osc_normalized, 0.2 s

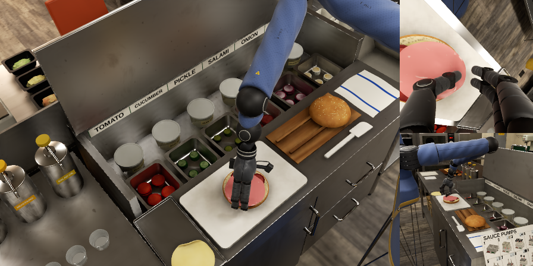R 601 41 173, -5 37 -93, -14 92 37, 20, tips 0 -22 177, 15 20 178, -15 21 178. Base. Camera 378 702 1369, 30 -57 -77, -92 -39 -7

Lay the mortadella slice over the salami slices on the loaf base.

[-0.003, -0.002, 0.007, 0.000, 0.000, 0.000, 0.74, 0.000, 0.000, 0.000, 0.000, 0.000, 0.000, 0.000, 0.000, 0.000, 0.000, 0.000, 0.000]
